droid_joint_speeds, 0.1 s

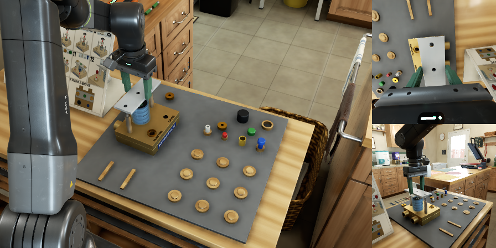R joints -21 38 85 0 57 23, 551 123 993, 0 0 -100, 3 100 0, 58. Torso joints 508. Base. Camera -120 -365 1677, 63 32 -71, 44 -90 -1

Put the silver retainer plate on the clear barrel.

[0.00, 0.01, 0.00, 0.00, 0.00, -0.04, 0.56, 0.000, 0.000, 0.000, 0.00]
